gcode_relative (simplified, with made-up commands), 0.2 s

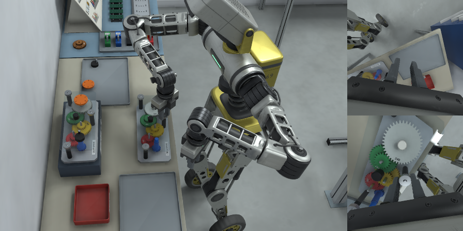R 296 -37 944, 0 0 -100, -90 -44 0, 26. L 332 325 1122, 0 0 -100, 80 59 0, 26. Base. Camera 726 1016 2261, -27 -60 -76, -93 36 5

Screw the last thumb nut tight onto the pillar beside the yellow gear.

T1 G91 G1 X0.0 Y0.0 Z0.0 A0.0 B0.0 C-0.2 S38.3
